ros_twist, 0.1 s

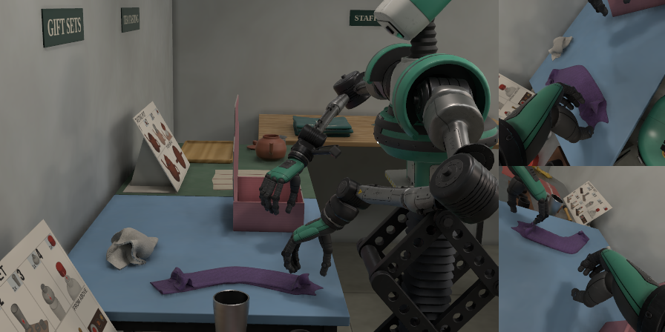R 341 -107 118, 10 12 -99, 70 70 16, 37, tips 15 21 124, 21 73 125, 4 73 125, -12 74 122, -28 75 109. L 283 154 58, -1 1 -100, -90 44 1, 50, tips 15 -14 125, 21 -79 125, 4 -80 125, -12 -80 122, -27 -82 109. Base. Camera 408 1597 644, 1 -97 -23, -100 -2 2

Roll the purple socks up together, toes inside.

right_twist: {linear: {x: 0.000, y: 0.000, z: 0.000}, angular: {x: 0.00, y: 0.00, z: 0.00}}
right_gripper: {position: 0.037}
right_thumb: {thumb_x: 0.000, thumb_y: 0.000, thumb_z: 0.000}
right_index: {index_x: 0.000, index_y: 0.000, index_z: 0.000}
right_middle: {middle_x: 0.000, middle_y: 0.000, middle_z: 0.000}
right_ring: {ring_x: 0.000, ring_y: 0.000, ring_z: 0.000}
right_little: {little_x: 0.000, little_y: 0.000, little_z: 0.000}
left_twist: {linear: {x: 0.028, y: -0.014, z: -0.055}, angular: {x: -0.11, y: -0.18, z: 0.00}}
left_gripper: {position: 0.058}
left_thumb: {thumb_x: 0.000, thumb_y: 0.000, thumb_z: 0.000}
left_index: {index_x: 0.000, index_y: 0.000, index_z: 0.000}
left_middle: {middle_x: 0.000, middle_y: 0.000, middle_z: 0.000}
left_ring: {ring_x: 0.000, ring_y: 0.000, ring_z: 0.000}
left_little: {little_x: 0.000, little_y: 0.000, little_z: 0.000}
cmd_vel: {linear: {x: 0.000, y: 0.000}, angular: {z: 0.00}}
